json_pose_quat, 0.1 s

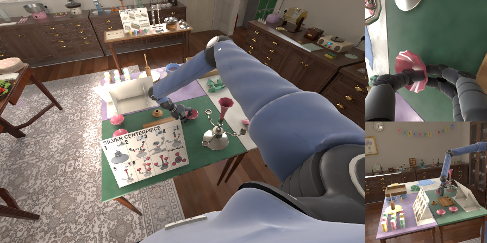R 811 -393 38, 2 -59 -81, -3 81 -59, 0, tips 0 -12 158, 15 7 160, -15 7 160. Base. Head -24 49. Camera 128 -62 883, 60 -25 -76, -41 -91 -2
{"arm": {"position": [0.811, -0.393, 0.038], "rotation": [0.007, -0.016, 0.950, -0.311], "gripper": 0.000, "thumb": [0.000, -0.012, 0.158], "index": [0.015, 0.007, 0.160], "middle": [-0.015, 0.007, 0.160]}, "base": [0.000, 0.000, 0.000], "head": [-0.418, 0.855]}

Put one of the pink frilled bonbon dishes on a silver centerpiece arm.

{"arm": {"position": [0.809, -0.394, 0.059], "rotation": [0.008, -0.018, 0.950, -0.311], "thumb": [0.000, 0.004, 0.147], "index": [0.015, -0.007, 0.151], "middle": [-0.015, -0.008, 0.151]}}
